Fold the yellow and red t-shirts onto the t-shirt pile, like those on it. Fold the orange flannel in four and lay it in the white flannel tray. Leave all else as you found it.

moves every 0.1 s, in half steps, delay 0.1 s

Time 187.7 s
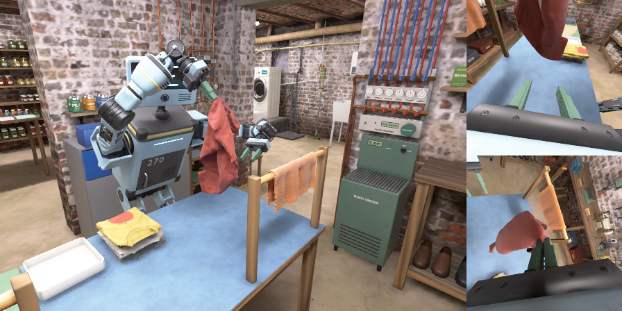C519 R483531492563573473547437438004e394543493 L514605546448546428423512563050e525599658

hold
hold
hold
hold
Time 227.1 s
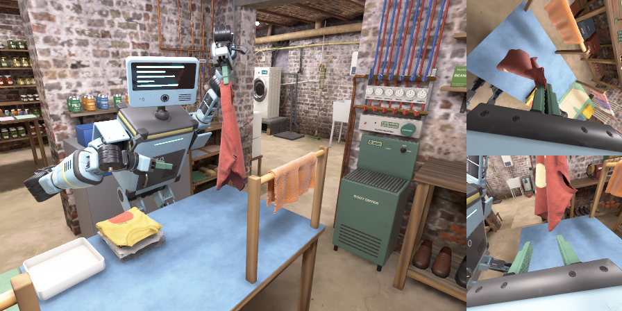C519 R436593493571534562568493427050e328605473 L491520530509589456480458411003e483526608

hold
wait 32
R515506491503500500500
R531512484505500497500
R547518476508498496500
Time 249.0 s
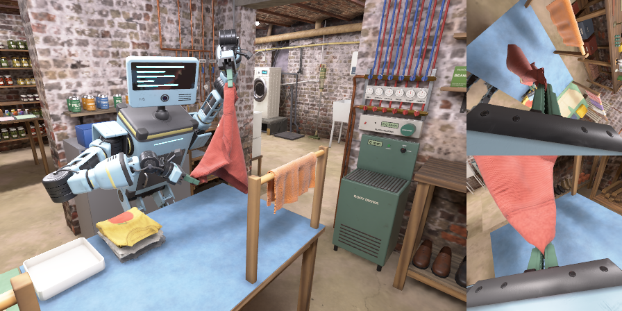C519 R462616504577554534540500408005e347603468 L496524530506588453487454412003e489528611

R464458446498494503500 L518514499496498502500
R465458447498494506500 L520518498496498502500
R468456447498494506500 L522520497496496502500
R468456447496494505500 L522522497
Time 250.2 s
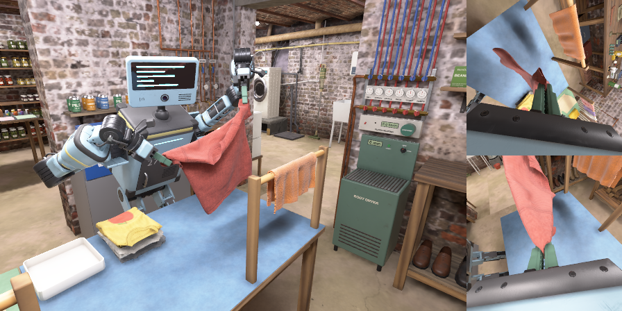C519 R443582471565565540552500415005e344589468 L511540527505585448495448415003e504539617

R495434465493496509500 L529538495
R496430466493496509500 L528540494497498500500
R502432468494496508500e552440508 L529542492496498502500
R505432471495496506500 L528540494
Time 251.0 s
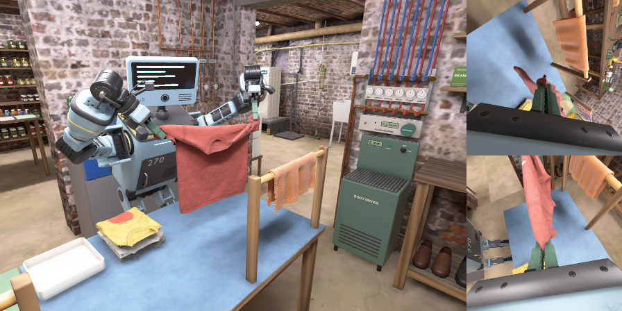C519 R442556460555574539558500418005e365568471 L521555525505583444498444417003e513550621

hold
hold
hold
hold
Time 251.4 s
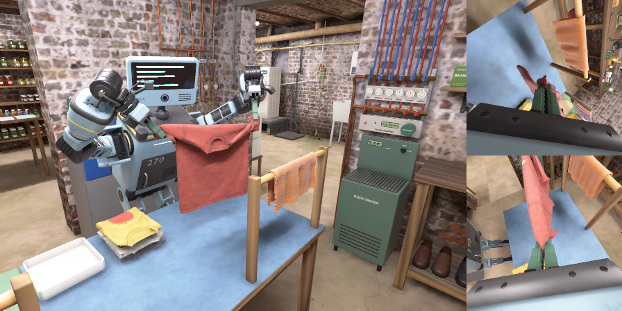C519 R442556460555574538558500418005e366567471 L521555525505583444498444417003e513550621

L500500500
hold
hold
hold
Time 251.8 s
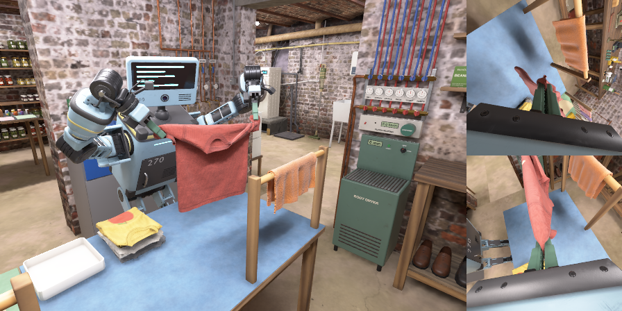C519 R442556460555574538557500418005e366567471 L521555525505583444498444417003e513550621

hold
hold
hold
hold
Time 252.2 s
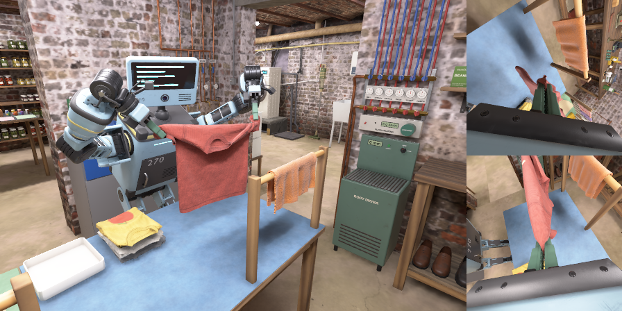C519 R442556460555574538557500418005e366567471 L521555525505583444498444417003e513550621

hold
hold
hold
hold
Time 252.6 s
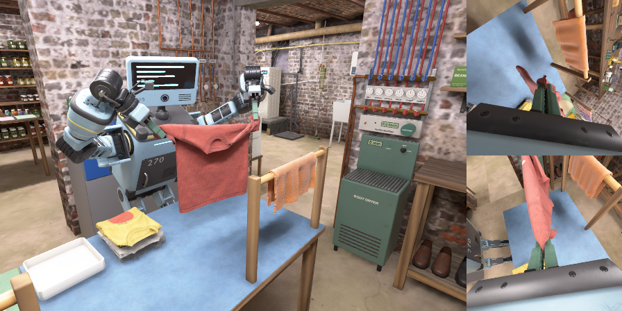C519 R442556460555574538557500418005e366567471 L521555525505583444498444417003e513550621

hold
hold
hold
hold
hold
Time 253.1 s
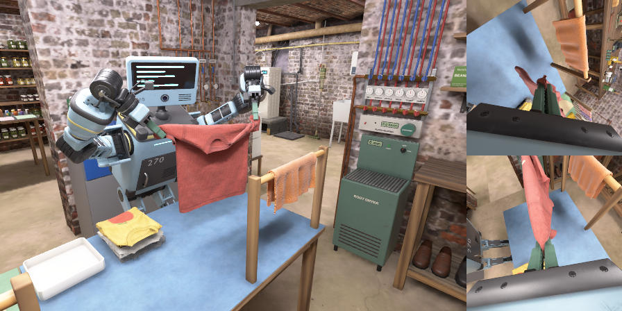C519 R442556460555574538557500418005e366567471 L521555525505583444498444417003e513550621

hold
hold
hold
hold
R500514500500500503500 L500516500502500501500
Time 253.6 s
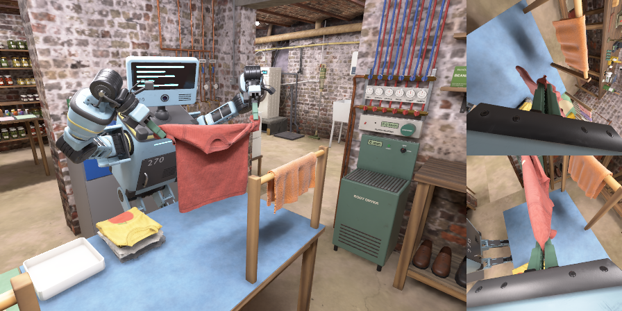C519 R442556460555574538557500418005e366567471 L521555525505583444498444417003e513550621

R499534502502498504500 L499534502
R499554502503498505500 L499554502503500502500e515520520
R498566506505498507500 L496566505503500502500e518524522
R497572508505496507500 L494570508503502502500e520530523
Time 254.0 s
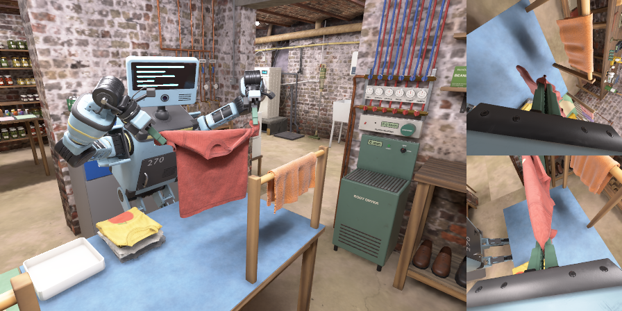C519 R442564460552575540558503419005e363574469 L521564525504584445499445416003e516554624

R495574509505496507500 L493570512505502504500e519532521
R496572512505496507500 L492568514505500504500e517528524
R493572515505496507500 L489566514503500505500
R489570520504498508500 L484562520505502504500
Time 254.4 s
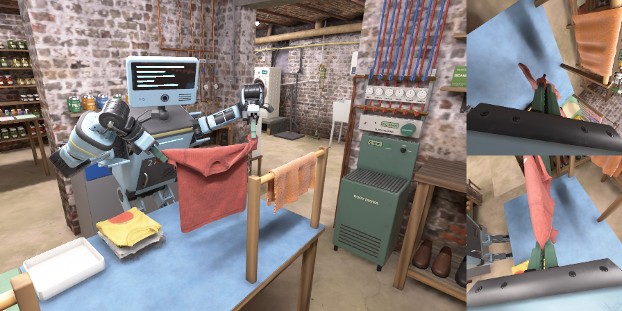C519 R441579462548576544560508420005e359581468 L520578527502585447500447415003e519559628

R486566524501498508500e468526498 L479560527506504502500
R478558534499498507500 L473552534506504502500
R472554542499498507500 L468546541506504502500
R468550546501498506500 L464542543506504502500
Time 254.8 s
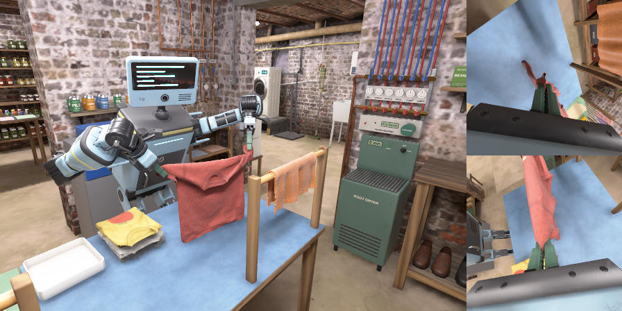C519 R438595469542579545561513421005e349589467 L514592534498587451499451413003e523566636

R468546546501498506500 L462538544508504503500
R467546548501498506500 L462536544508504503500e502506532
R468546546501498506500 L465536544506502502500
R470550545501498508500e460508509 L465538544506502502500
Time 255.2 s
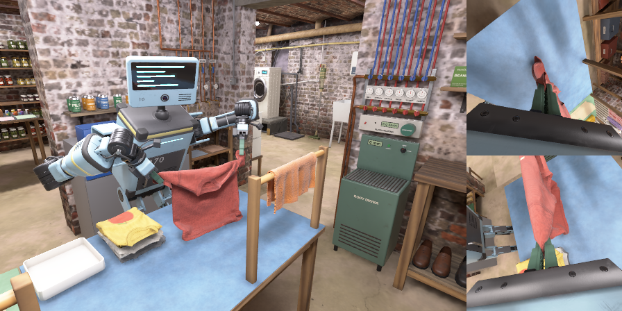C519 R431604478539580546561515422005e342592468 L507600543496589455497455411003e524568641

R471552543501498508500 L466540542506504502500
R474554543501498508500 L471542540506506502500
R475558541501498508500 L472542539508508503500
R476558540501496508500 L470540538506508505500
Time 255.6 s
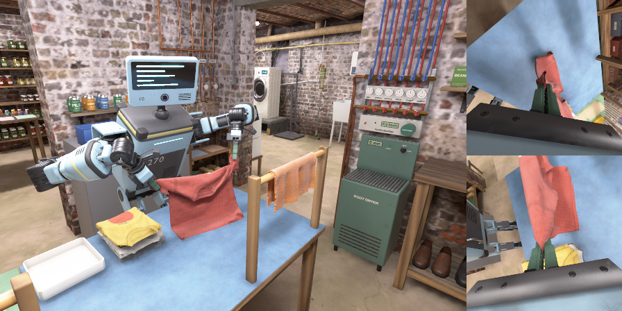C519 R425616488533582546561519423005e334595470 L500609552494591459495458409003e524571648

R476558540503496510500 L472540539505506504500
R477558538503498510500 L473540537505506504500
R477558538501498508500 L474540536505508504500
R479560537501498508500 L476540537505508504500
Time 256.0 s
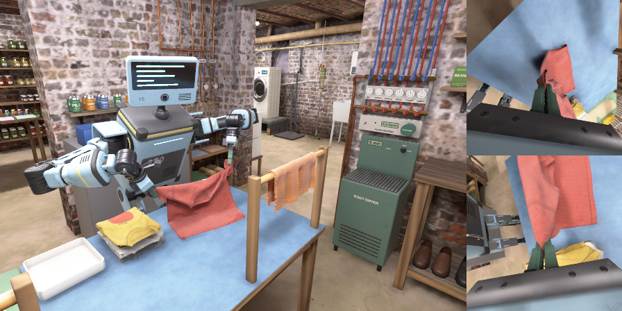C519 R419631498526584548561525425005e329599472 L493619562488592463491462408003e525576655

R480562538501498508500 L476540537508506503500
R480560538501496508500 L477540535508506503500
R480558535501498508495e496510502 L478538534505506504500e498510522
R486546527501498506500e497504500 L482530526503506502500
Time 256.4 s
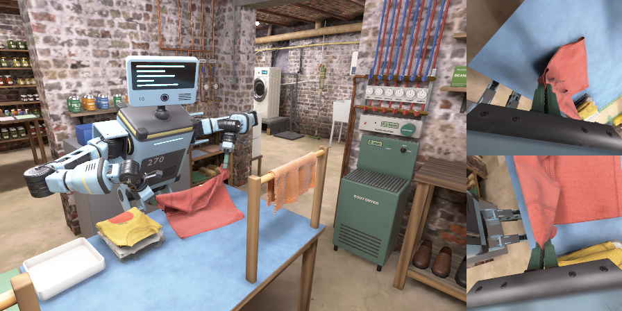C519 R415644506519585549561529426005e328602473 L487628570484593468487466407003e524580660

R491532518499498504500e500506500 L487520520503504502500
R494516511 L494510511
R498506503
L500500500
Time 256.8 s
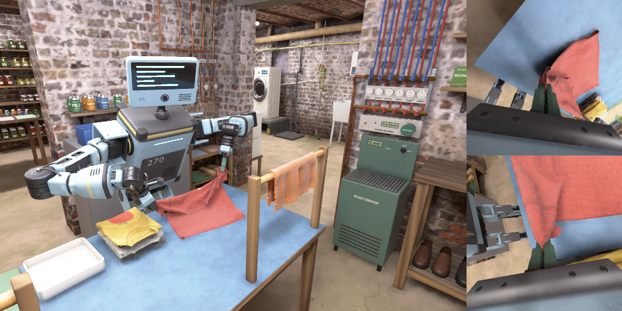C519 R413650510516586549560530426004e328603473 L485631573482594470486467407003e524581661

hold
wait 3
R498496499500500500510
R497494498500500500519
R498490496
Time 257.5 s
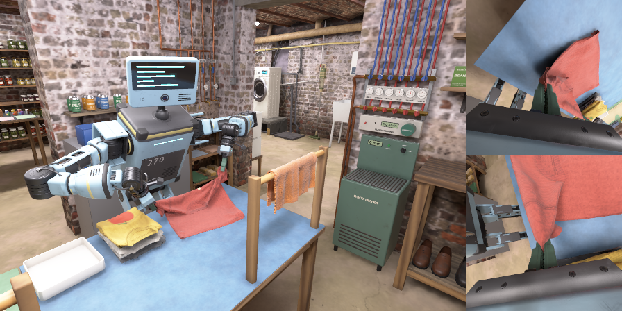C519 R413650510516586549560531426013e327602473 L485631573482594470486467407003e524581661

R497488495500500500510
R497490495
R497492498
hold
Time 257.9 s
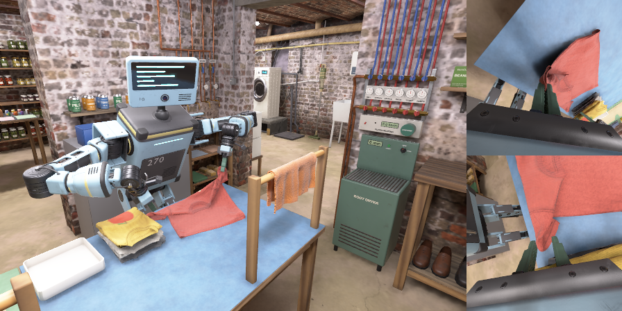C519 R412648509516586549560531426030e326601473 L485631573482594470486467407003e524581661

hold
hold
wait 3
R502486497495496496500
R507470495489490494504
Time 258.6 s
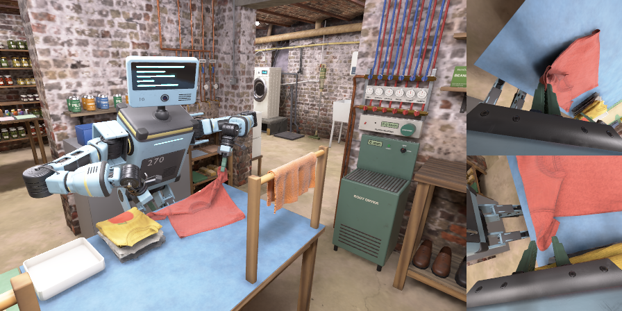C519 R412647509517586549561530426030e326601473 L485631573482594470486467407003e524581661

R515458491483482492500
R526450487479478488503
R536454483476478486500
R546464480476476486500
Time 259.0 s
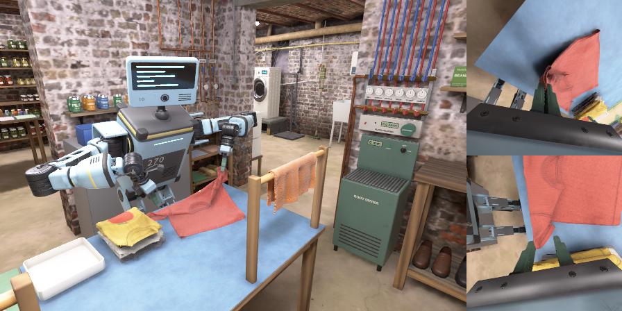C519 R418636506518591537574512434037e333599471 L485631573482594470486467407003e524581661

R548478482477476487500
R548488482477476490500
R544498489479474494500
R545502495478472495503e560494492
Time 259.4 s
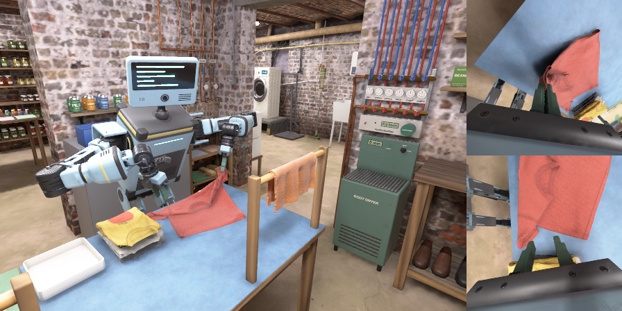C519 R428633502519595525586496449037e345599468 L485631573482594470486467407003e524581661

R551504497477470497500
R558504500478470498500
R566506504480472497500 L500500500
R572506506480472497500
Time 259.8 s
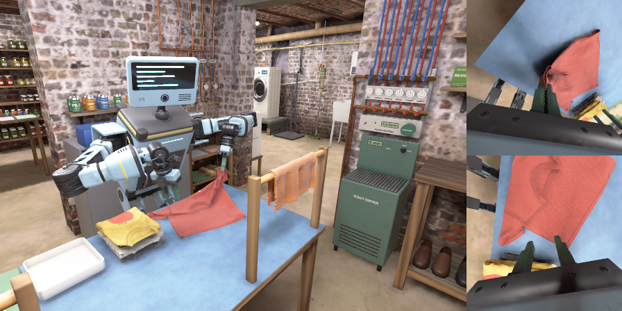C519 R439634502516598514594489468040e357598467 L485631573482594470486467407003e524581661

R575506508478470498500
R578506511478470498500
R580506512480472497500
R577508512480472497500e572486522
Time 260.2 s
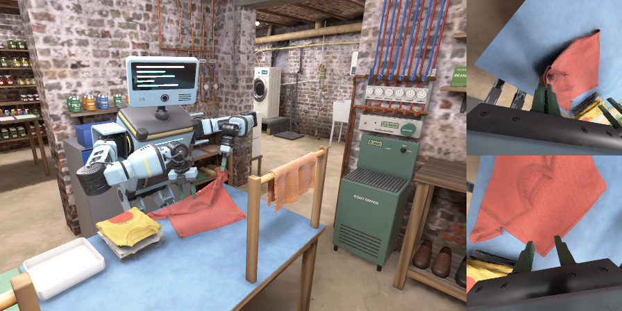C519 R458636505516599501599484495040e381597471 L485631573482594470486467407003e524581661

R573508512478470495500
R570508512478472495500
R564510512480472497500
R560510514481472498500
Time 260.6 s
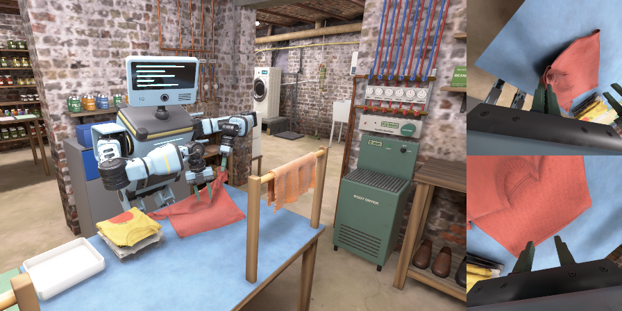C519 R471637507519598490597483517040e392595475 L485631573482594470486467407003e524581661

R565516518483476502500
R574524523486480504500
R577532525488480506500
R573540527488480506500
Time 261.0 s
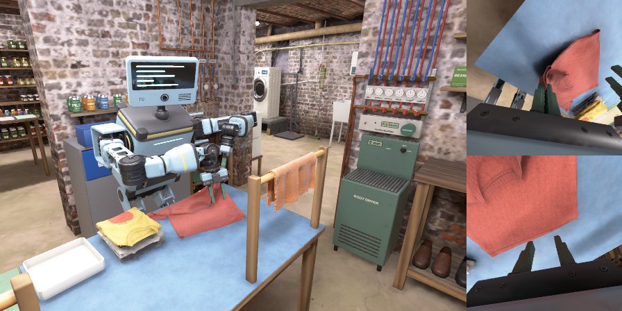C519 R487642511519597482593489536040e406594484 L485631573482594470486467407003e524581661

R567548528488480506500
R560550527488482506500
R545546523491484505500
R531536519492488504500
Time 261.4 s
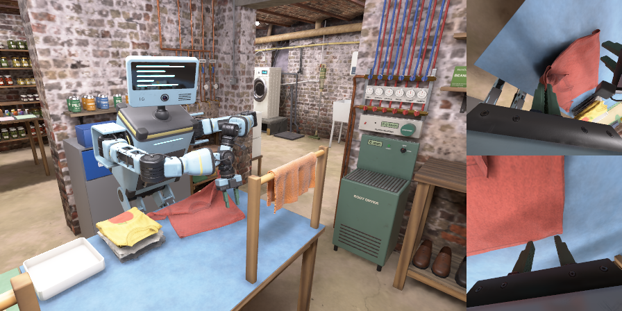C519 R502653518516596475586498551040e422598500 L485631573482594470486467407003e524581661

R514520511
R503506502
hold
hold
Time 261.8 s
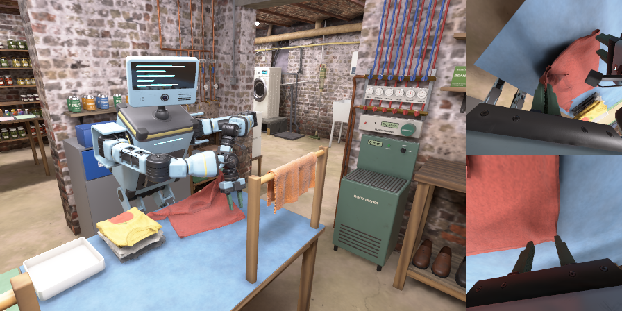C519 R503656519516595474585500553040e424599502 L485631573482594470486467407003e524581661

R506508499
R511518496
R515528494
R518534494e510510516
